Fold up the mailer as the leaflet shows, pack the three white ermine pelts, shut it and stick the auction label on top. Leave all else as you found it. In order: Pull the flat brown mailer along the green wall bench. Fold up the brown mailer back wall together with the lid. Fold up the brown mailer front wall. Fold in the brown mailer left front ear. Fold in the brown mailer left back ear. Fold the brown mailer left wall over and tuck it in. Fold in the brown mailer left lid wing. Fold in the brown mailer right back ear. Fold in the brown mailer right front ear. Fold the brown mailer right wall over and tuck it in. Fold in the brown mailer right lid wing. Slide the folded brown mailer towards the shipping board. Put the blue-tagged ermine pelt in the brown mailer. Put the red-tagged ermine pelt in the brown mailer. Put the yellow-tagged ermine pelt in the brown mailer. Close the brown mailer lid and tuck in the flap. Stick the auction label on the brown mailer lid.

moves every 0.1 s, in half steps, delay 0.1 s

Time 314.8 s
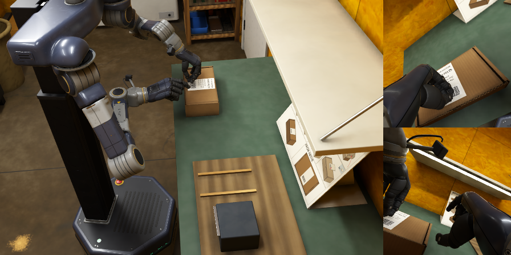C542 R476723546574561530564424497038t515511624i515583626m507544574r490540566l479539559e434720454 L484736583492599491400491496000t514459624i521450625m504450625r488449622l472447609e429709653

L486518500500504500500
L494516500
L497516500
L499514499
L497508500
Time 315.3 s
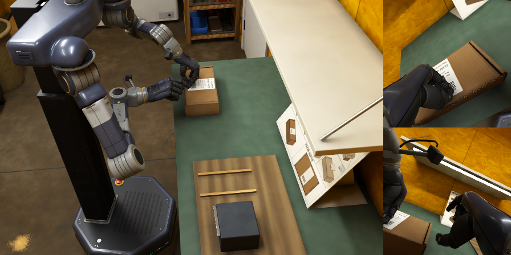C542 R476723546574561530564424497038t515511624i515583626m507544574r490540566l479539559e434720454 L483740583492599491400492497000t514459624i521451625m504451624r488449622l472447609e425709654

hold
hold
hold
R509480466 L497484500
R519460434 L499464501i501500500
R523452420 L507456513t501499499i500499500m500499500r500499500l500498500
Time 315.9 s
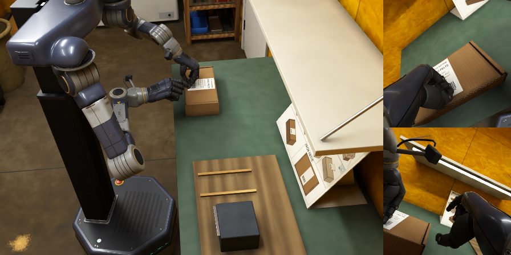C542 R478720541574561530564423497038t515511624i515583626m507544574r490540566l479539559e436713447 L483737583492599491400491497000t514459624i521450625m504450624r488449622l472447609e427709654

R520456425 L512460527t501503500i500495501m500495501r500495500l500495500
R509474455 L516468540t501507501i501491501m500492501r500492500
L519476548t501506501i500493501r500494500l500494500e474476522
R500498500 L522480554t500507501i500493500m500493500r500493500l500494500e471476522
L522482554t500503500i499497499m500496500r500496500l500495500e471480517
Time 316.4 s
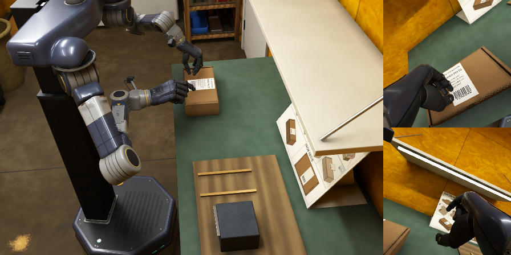C542 R481713529573561530564424497038t515511624i515583626m507544574r490540566l479539559e435702436 L487728593491599491400491497008t515465624i522442626m504442625r488442621l473441609e423703658

L519482551t500505500i499495499m500494500r500494500l500493500e471482514
L515482550t501502500i500497500m500497500r500497500l500496500e473482512
L510484551t500506500i500494500m500494500r500494500l500494500e469486511
L506484552t500503500i500497500m500497500r500497500l500497500e466488508
L503486555t500506500i500494500m500494500r500494500l500494500e465490506
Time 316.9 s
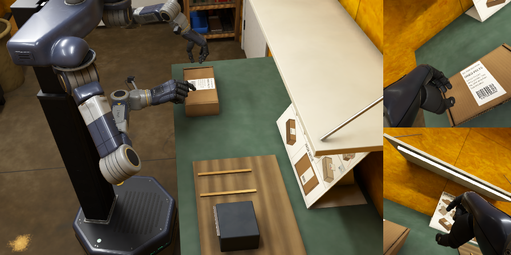C542 R481713529574561530564424497038t515511624i515583626m507544574r490540566l479539559e435702436 L492724608491599491400491497021t515471624i521435625m504435625r488434621l473433609e415699661

R497500500 L501488555t500503500i500497500m500497500r500497500l500497500e465490504
L498488555t500506500i500494500m500494500r500494500l500494500e463490502
L495486555500500500500t500503500i500497500m500497500r500497500l500497500e466490502
L495486555t500506500i500494500m500495500r500495500l500494500e470492501
L496488554t500504500i500497500l500497500e475492500
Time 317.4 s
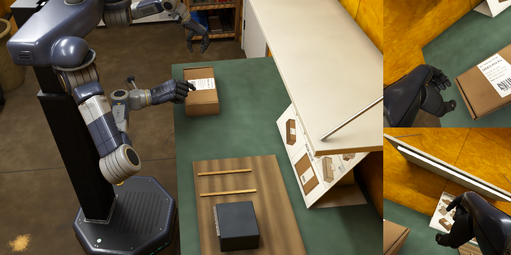C542 R481713529574561530564424497038t515511624i515583626m507544574r490540566l479539559e435702436 L492720623491599491400491497034t515477624i521428625m504428625r488428622l473426609e405696661

L498488555t500506500i500495500m500494500r500495500l500495500e482502495
L495488552r500496500e492524486
L495492530i500497500l500497500e499524487
L497498508
hold
